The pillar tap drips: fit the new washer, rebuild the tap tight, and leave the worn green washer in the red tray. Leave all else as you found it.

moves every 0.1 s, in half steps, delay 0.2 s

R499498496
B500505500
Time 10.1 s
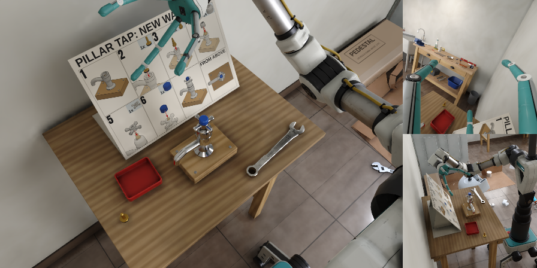C558 R470612368444507417418513556175t500404700i583548700m417548700e578656391

B499518500
B498534500
B498545500
B498548500
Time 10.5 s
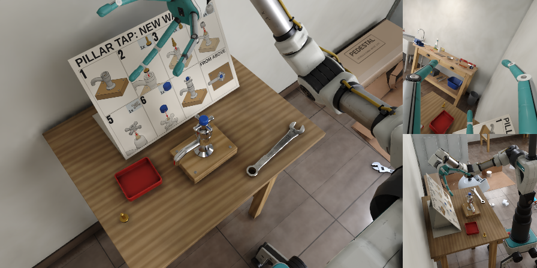C558 R466612365444506417418513556175t500404700i583548700m417548700e572656386

B499541500
B499526500
hold
hold
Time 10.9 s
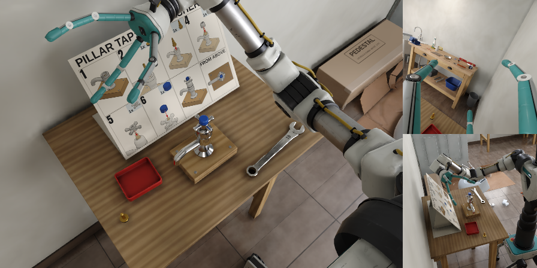C558 R447612350444508417418514556175t500404700i583548700m417548700e558656375

hold
hold
hold
hold
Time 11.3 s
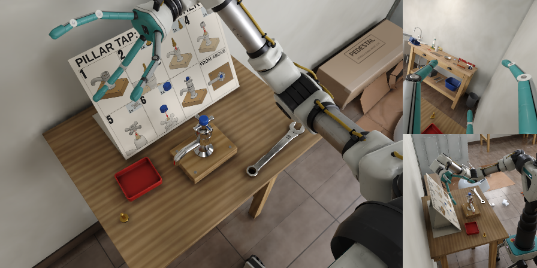C558 R452612354444506417418513556175t500404700i583548700m417548700e560657376

hold
hold
hold
hold
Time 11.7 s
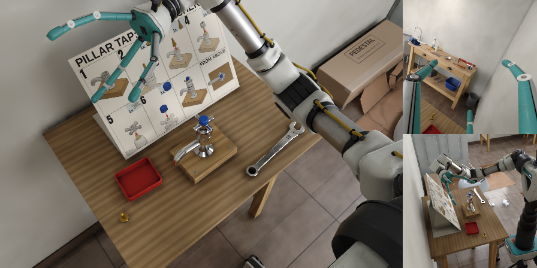C558 R450612352444507417418513556175t500404700i583548700m417548700e559657375

hold
R499500496
hold
Re501494496
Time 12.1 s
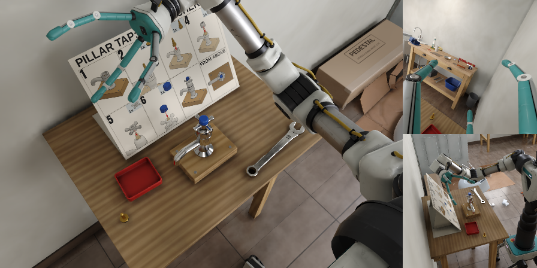C558 R450612353444507417418513556175t500404700i583548700m417548700e559657376

Re503488493
Re504484489
R499500496e506482489
Re508478486
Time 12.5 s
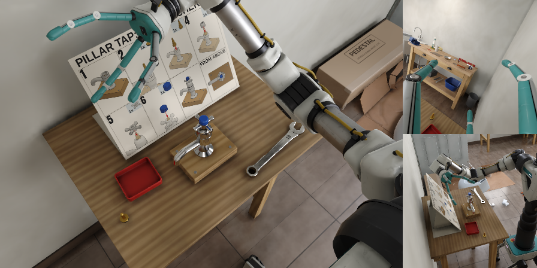C558 R450612353444507417418513556175t500404700i583548700m417548700e559655375

Re507474484
Re509472484
Re509468482
Re509466482
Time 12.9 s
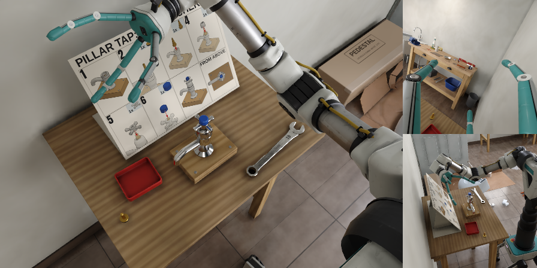C558 R450612353444507417418513556175t500404700i583548700m417548700e561652372

Re509464482
Re509464482
Re509464482
Re507462483
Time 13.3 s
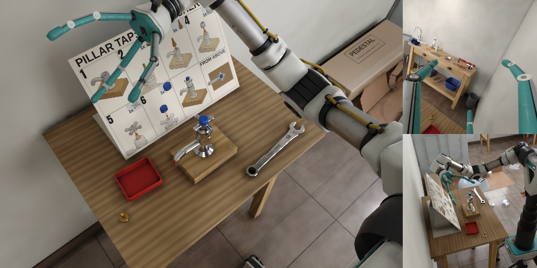C558 R450612353444506417418513556175t500404700i583548700m417548700e562646370

Re507462483
Re507460484
Re507460484
Re505460485
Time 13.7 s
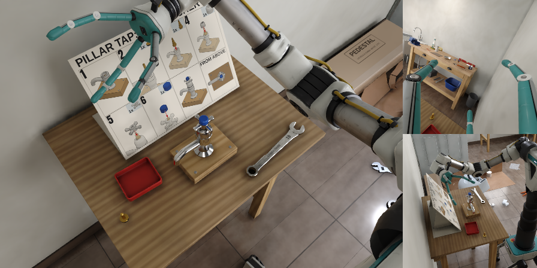C558 R450612353444506417418513556175t500404700i583548700m417548700e563641367

Re505460485
Re503460485
Re504460487
R501496496e504460487
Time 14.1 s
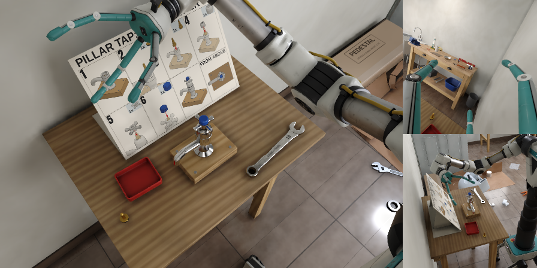C558 R450612353444506417418513556175t500404700i583548700m417548700e564635364

Re504458487
Re502460487
Re501464492
Re499472494
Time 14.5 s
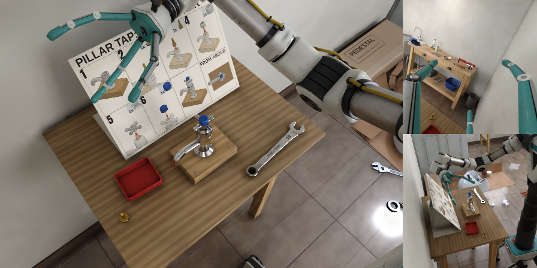C558 R451612353444506417418513556175t500404700i583548700m417548700e565629362

Re499478496
hold
R499496496e498486498
hold
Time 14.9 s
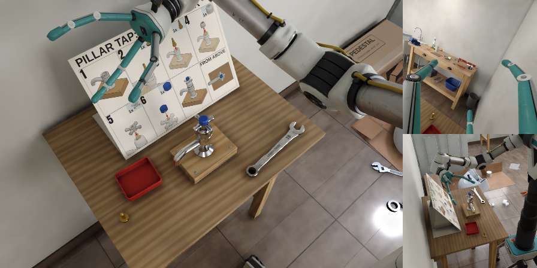C558 R451612353444507417418513556175t500404700i583548700m417548700e565625361

hold
hold
hold
R497498494508504501500t500502500i499499500m501499500
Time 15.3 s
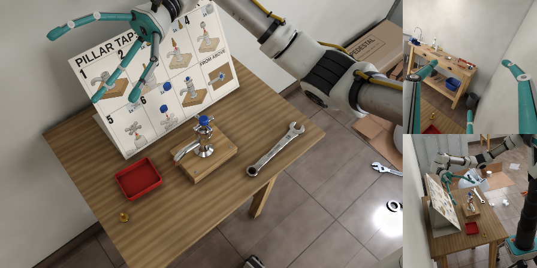C558 R450612353444507417418513556175t500404700i583548700m417548700e565624360

R495500493516510499500t500507500i494497500m506497500
R493504485533520500500t500512500i490494500m510494500
R492508477547528504500t500511500i490495500m510495500
R493514463567538510500t500511500i491495500m509495500
R495522448580542518500t500511500i491495500m509495500
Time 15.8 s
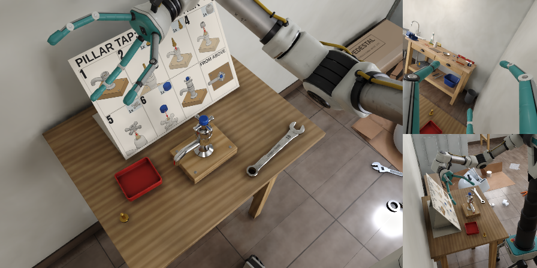C558 R449613352439515422422507562159t500415700i574543700m426543700e571626361

R503534437590544529500t500511500i491494500m509494500
R512546433594540540500t500511500i491494500m509494500
R531554446594530550500t500511500i491494500m509494500
R551556467593516557500t500511500i490495500m510495500
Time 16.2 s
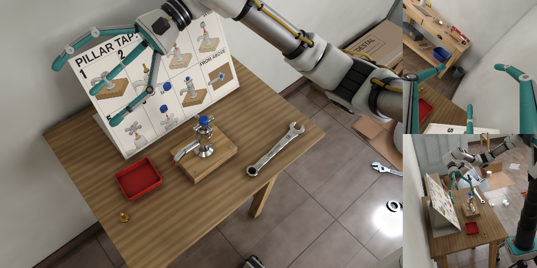C558 R447620347422537450439470574131t500429700i563536700m437536700e586633357

R577550488592494559500t500511500i490495500m510495500
R596544505591474553500t500511500i490495500m510495500
R606538516588452537500t500511500i490494500m510494500
R608530524585438520500t500512500i490494500m510494500e607388566
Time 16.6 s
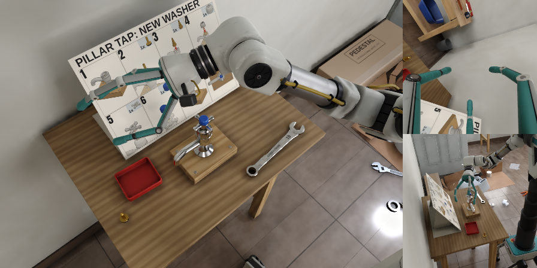C558 R455629344408530474460422549102t500444700i550529700m450529700e609640349

R599520533583430499500t500512500i490494500m510494500
R589512535580426482500t500512500i490494500m510494500
R578506537580426468500t500512500i489494500m510494500
R569504534580428457500t500513500i489494500m511494500
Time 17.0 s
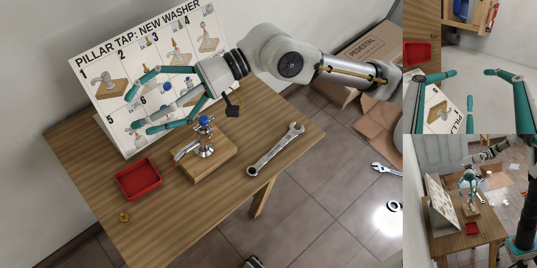C558 R472635347416537461462408495071t500460700i537521700m463521700e621623359

R562504532578430450500t500512500i489494500m511494500
R559506526578434446500t500506500i490494500m510494500
R554508521575440444500t500504500i495497500m505497500
R552510517572444447500t500504499i497498499m503498499
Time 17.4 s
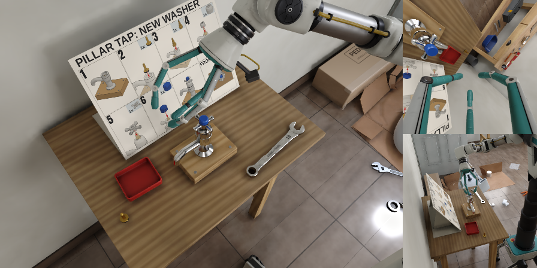C558 R485639352445571456456431442039t500476700i523514700m477514700e610610370

R546506516564452450500t500501500i499499500m501499500
R539500515557460455500e430436529
R533494514548470463500e446428526
R525490514539476469500e459424523
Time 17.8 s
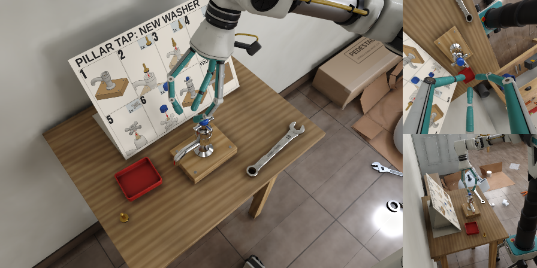C558 R496642357479595477465471411030t500479700i519511700m481511700e596600376

R519490513530484476500e473436517
R512490508522490484500e480450512
R507494505e495470507
hold
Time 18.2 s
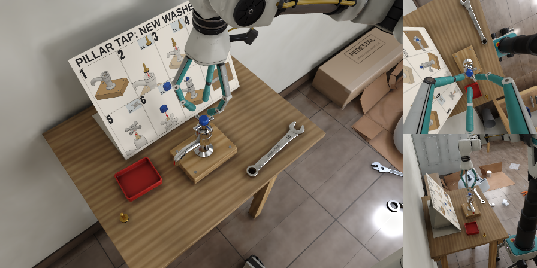C558 R501642361497600496474495403030t500479700i519511700m481511700e590589380

hold
hold
hold
hold
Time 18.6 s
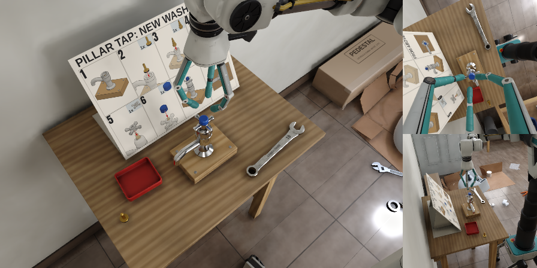C558 R502641362500600500475500403030t500479700i519511700m481511700e590587380

hold
hold
hold
R499496492
hold
R499496492
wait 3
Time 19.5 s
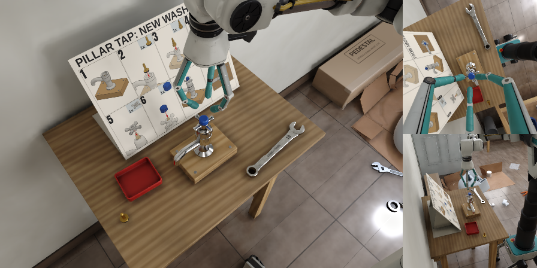C558 R502641361500600500475500403030t500479700i519511700m481511700e589587380

R498498498 B499501500
R494498503 B496501500
R489498508 B493500500
R486496513 B491500500
R483496521 B488500500
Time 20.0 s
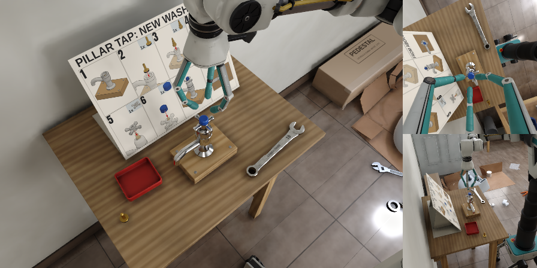C558 R502641361500600500475500403030t500479700i519511700m481511700e589587379

R480498526 B486500500
R478498526 B486500500
R478498524 B486500500
R478498526 B487500500
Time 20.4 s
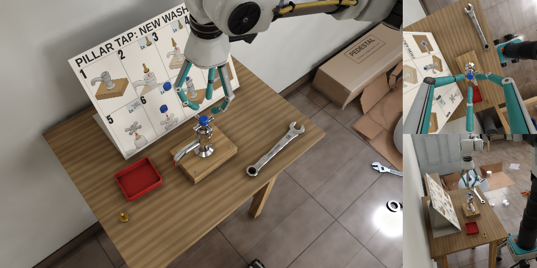C558 R502641360500600500475499403030t500479700i519511700m481511700e591587374

R481498522 B489500500
R485498517 B492500500
R488498512 B494500500
hold
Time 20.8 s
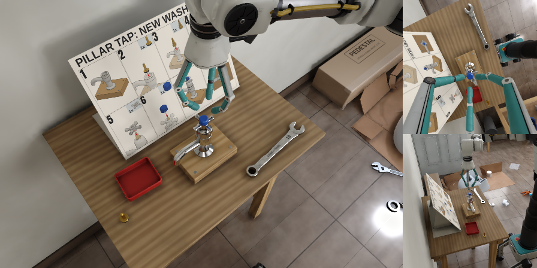C558 R502641360500600500475500403030t500479700i519511700m481511700e591587370

hold
R498498498
hold
hold
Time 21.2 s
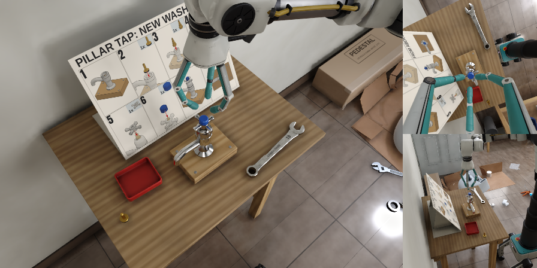C558 R501641361500600500475500403030t500479700i519511700m481511700e591587370

R499500496500514500500e507488503
R499502496500532500500e509478505
R497504496500558500500
R497506494500582500500
R497508492500600500500
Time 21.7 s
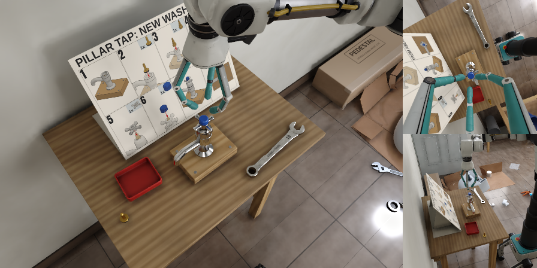C558 R501641361500600500466500406030t500479700i519511700m481511700e591584370

R497510494500608500500e500508498
R497510494500614500500
R497508494500616500500
R497508494500616498500
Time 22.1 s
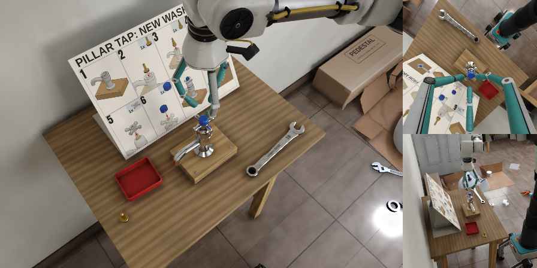C558 R501643361500600500423500436030t500479700i519511700m481511700e591586370

R497508496500616498500
R499508496500616500500
R499508496500616500500
R499508496500616500500e506510499
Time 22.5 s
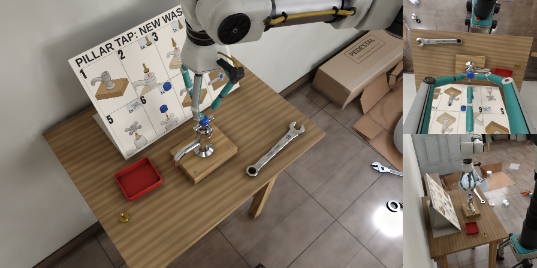C558 R500645360500600500400500495030t500479700i519511700m481511700e590588369

R499508496500616500500e500510498
R499508496500616500500
R499508494500616500500e506498501
R499510496500616500500e507490503
